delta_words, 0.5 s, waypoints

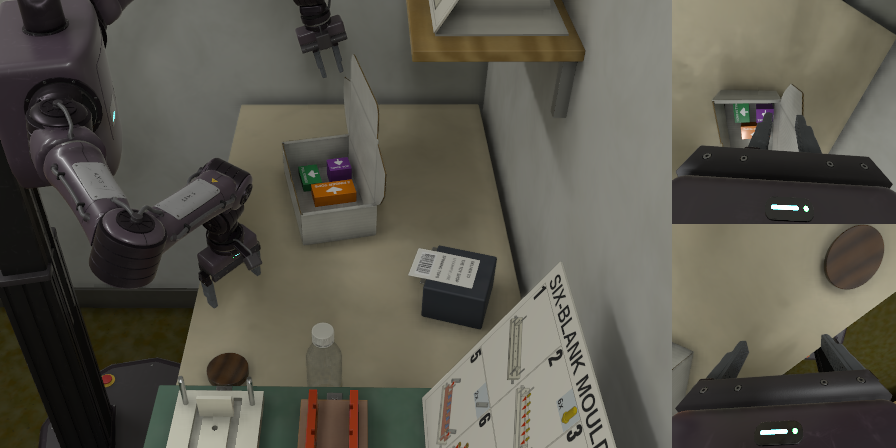R -219 1071 1116, 1 99 12, -70 9 -71, 102. L -27 915 1701, 23 97 1, 96 -23 18, 31. Base. Camera 1174, -1 64 77, 100 2 0

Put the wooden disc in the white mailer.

R left 8 down 19 near 74 tipnear 6 ccw 19 tipright 6 L right 28 down 12 away 25 tipaway 2 tipleft 1 B501500500
